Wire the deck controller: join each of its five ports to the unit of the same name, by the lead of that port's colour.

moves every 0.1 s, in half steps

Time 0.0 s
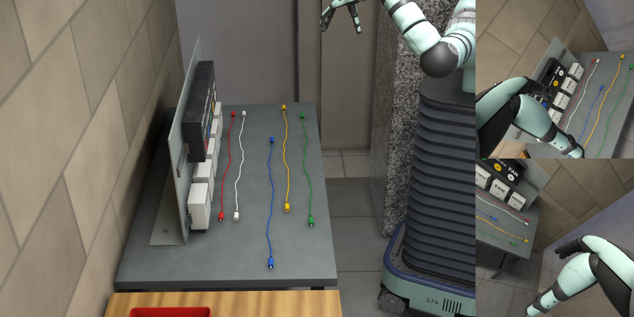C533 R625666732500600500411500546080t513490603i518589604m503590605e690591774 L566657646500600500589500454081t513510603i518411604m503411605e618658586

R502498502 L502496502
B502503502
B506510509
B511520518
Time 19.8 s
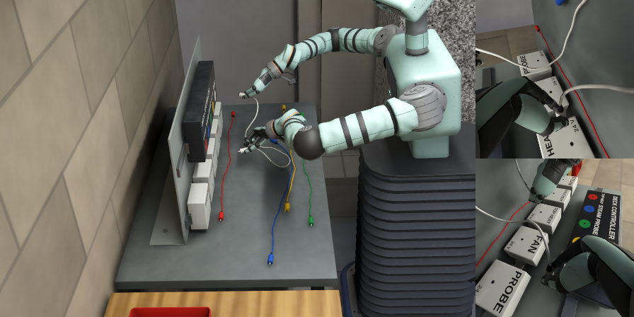C533 R494736708427561531461501408002t513529604i513550605m505538553e581714771 L492766670424561477529500404003t513471604i513450605m505462553e538713588

R494462456500464500500 L499500569502536498500
R484470460500468500500 L488502562502534498500
R471478466500470500500 L475510552500530500500
R466486474500476500500 L469512541502526500500
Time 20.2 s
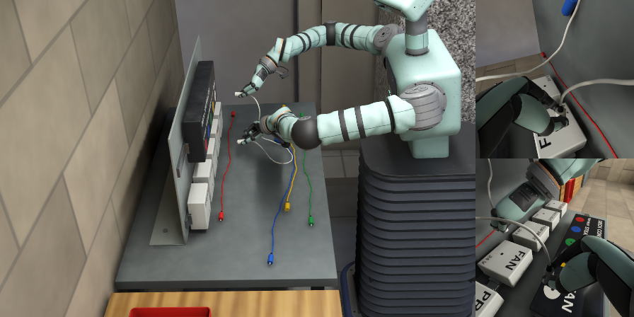C533 R490730699422561512485501401002t513529604i513550605m505538553e576708769 L489768685421561496504499400003t513471604i513450605m505462553e538711597

R469490482498482500500 L471510526502518500500
R480494489498488500500 L480504513502510500500
L492500503500504500500
hold
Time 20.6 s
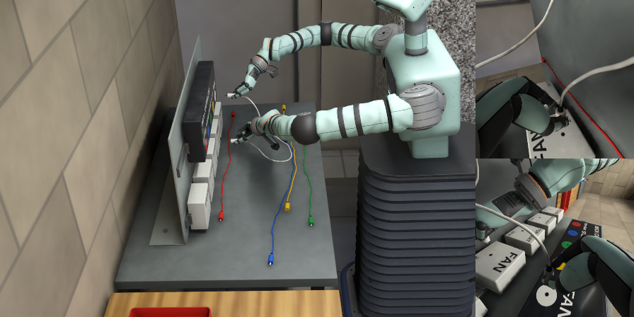C533 R485729697421561504494500400002t513529604i513550605m505538553e573707767 L484770689421562504495500400003t513471604i513450605m505462553e538710601

R504494497
hold
hold
R502498498
R503498495 L502498498
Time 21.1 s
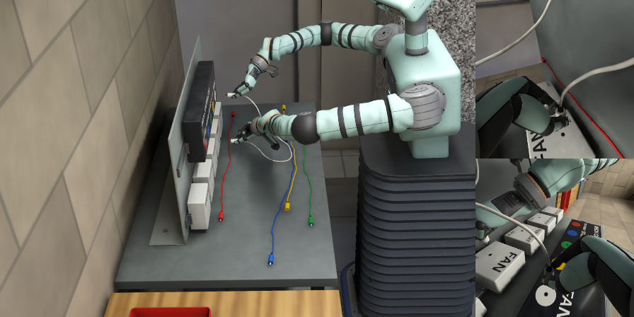C533 R485729697421561504494500400002t513529604i513550605m505538553e573707767 L484770689421562504495500400003t513471604i513450605m505462553e538711601

R503498495
hold
hold
R492496499502500498500 L492496497500502500500
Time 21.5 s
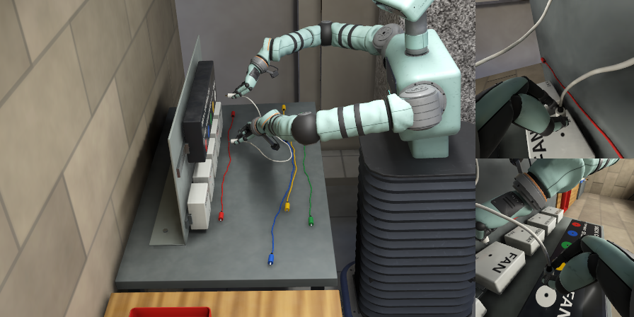C533 R485729697421561505494500400002t513529604i513550605m505538553e573707767 L484770689421562504495500400003t513471604i513450605m505462553e538711601

R480496501 L480496499500504498500
R476496501500500498500 L476496499501504496500
R476494501499498496500 L477494497
R478494501 L482494499500502500500
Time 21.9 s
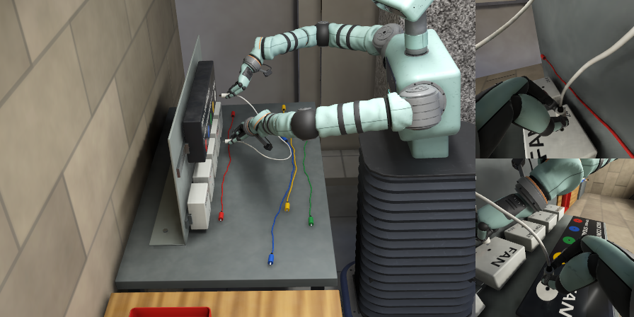C533 R479729697423563504495500400002t513529604i513550605m505538553e569706764 L478770689423563506493500400003t513471604i513450605m505462553e538709604

R484496500 L484496498
R488496500 L488496500
R492496499 L492494499
R494498497 L494496497
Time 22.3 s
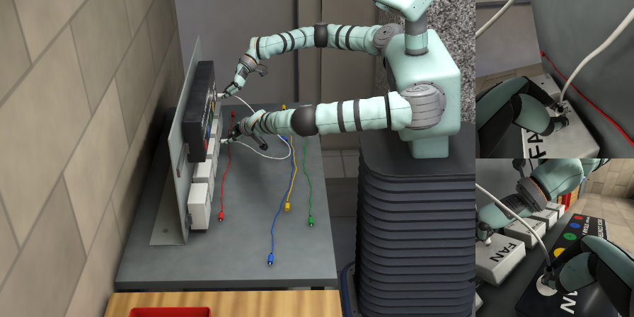C533 R476729698423563504495500400002t513529604i513550605m505538553e567706762 L475770690423563506492500400003t513471604i513450605m505462553e539708607

R494498497 L494496497
R490498499 L492498497
R488498500 L489498495
R490500499 L489500495
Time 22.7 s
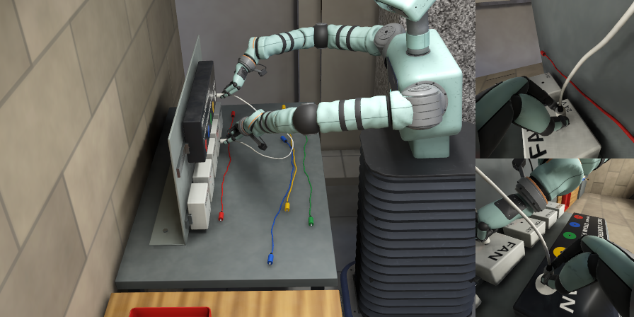C533 R475728697423563504495500400002t514530604i513550605m505538553e566707761 L474770690423563506492500400003t514471604i513451605m505462553e539707608

L491500495
Lt501474488i505525487
hold
hold
